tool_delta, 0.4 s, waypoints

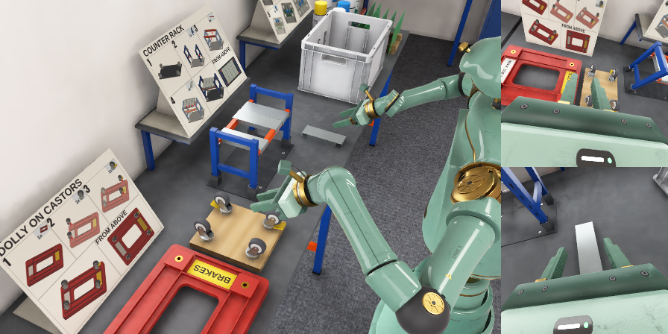R 346 972 1430, -73 58 37, 45 0 89, 69. L 30 768 780, -75 58 33, 42 1 91, 26. Base. Camera 1074, 1 64 76, 100 -1 0

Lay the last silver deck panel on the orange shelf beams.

R460497572500502500500 L500500500 B500500500
